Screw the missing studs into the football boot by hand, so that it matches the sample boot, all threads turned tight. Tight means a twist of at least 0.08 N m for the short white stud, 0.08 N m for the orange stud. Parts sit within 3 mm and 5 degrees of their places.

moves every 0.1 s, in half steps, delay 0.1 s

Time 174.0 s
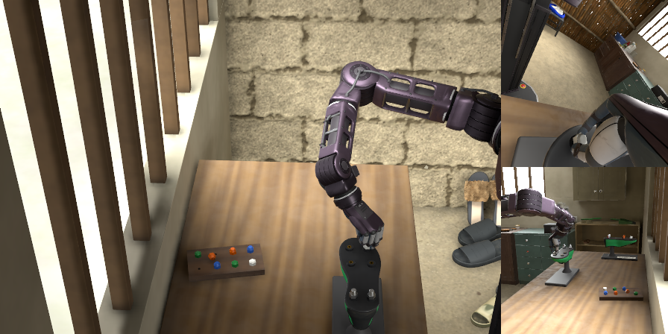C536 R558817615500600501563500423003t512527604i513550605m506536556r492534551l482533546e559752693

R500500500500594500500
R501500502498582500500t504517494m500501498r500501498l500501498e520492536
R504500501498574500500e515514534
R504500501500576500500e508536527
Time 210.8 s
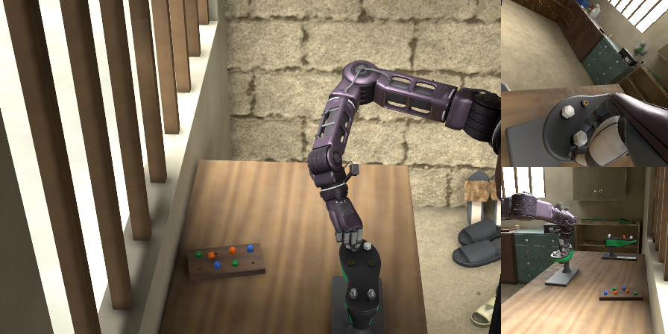C536 R547817616500600500563500422012t513522605i513557605m505537562r492533556l482533550e556757687

R505500497500390500500e477486404
R502500499500424500500e488472427
hold
R501498502501494502500
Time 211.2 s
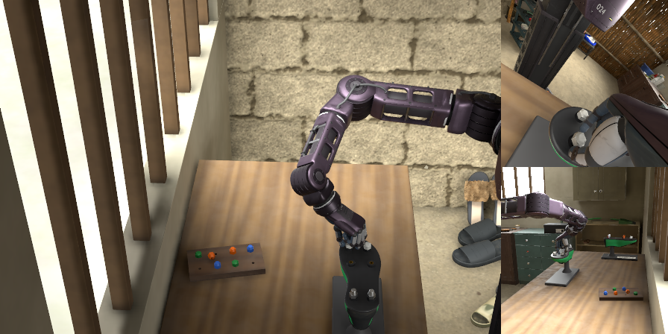C536 R547817615501600500597499475012t513522605i513557605m505537562r492533556l482533550e553754673

hold
R502500500500498500500t500504500i500497500
R505500497500476500500t500506500i500496500e502466466
R505500497500452500500i500496500e508426422
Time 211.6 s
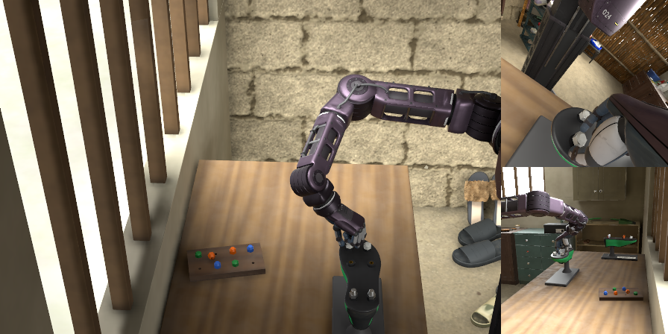C536 R547817616501600500597499477011t513523605i513557605m505537562r492533556l482533550e553754673

R502496499501450502500t500500499i500496500e514424415
R502496500501462502500t500500499i500496500e515448436
R501498502500478500500i500496500e511474463
Ri501495500
